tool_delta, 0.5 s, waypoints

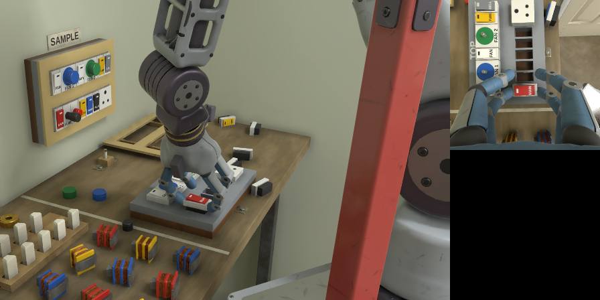R -20 427 783, 16 90 40, 93 0 -37, 33, tips 18 -24 147, 18 24 146, -18 27 146, -18 -28 147. Base. Camera 1265, 2 40 92, 100 -5 0

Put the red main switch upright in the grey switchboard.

R499500503500500500501t500500500i500500500m500474492r500530490 B500500500
